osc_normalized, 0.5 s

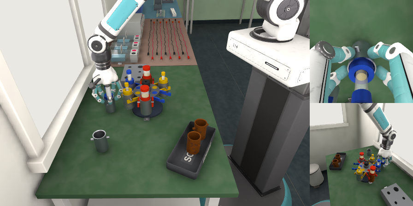R 651 -222 69, 0 -1 -100, -4 -100 1, 45, tips 0 -30 146, 28 -9 147, 18 25 146, -18 25 146, -28 -9 146. Base. Camera 730 601 615, -27 -76 -59, -94 35 -3

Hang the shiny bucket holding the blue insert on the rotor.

[0.003, 0.002, 0.002, 0.000, 0.000, 0.000, 0.69, 0.000, 0.132, -0.072, -0.184, 0.062, -0.122, -0.114, -0.156, -0.115, 0.111, -0.149, -0.112, 0.180, 0.061, -0.115, 0.000, 0.000, 0.000]
